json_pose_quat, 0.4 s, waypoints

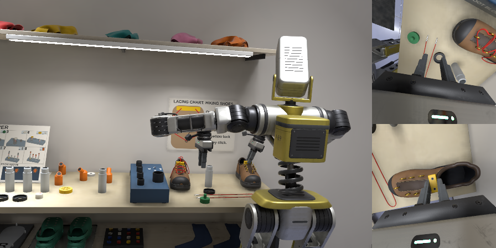R 539 -34 118, 2 34 -94, 100 -6 0, 18. L 301 287 156, 0 0 -100, 99 11 0, 32. Base. Camera -1269 656 554, 98 -17 -13, -17 -98 6
{"right": {"position": [0.539, -0.034, 0.118], "rotation": [0.118, -0.716, -0.676, -0.127], "gripper": 0.018}, "left": {"position": [0.301, 0.287, 0.156], "rotation": [0.001, -0.666, -0.746, 0.000], "gripper": 0.032}, "base": [0.000, 0.000, 0.000]}

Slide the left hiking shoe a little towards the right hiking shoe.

{"right": {"position": [0.543, -0.020, 0.121], "rotation": [0.106, -0.798, -0.576, -0.142], "gripper": 0.000}}
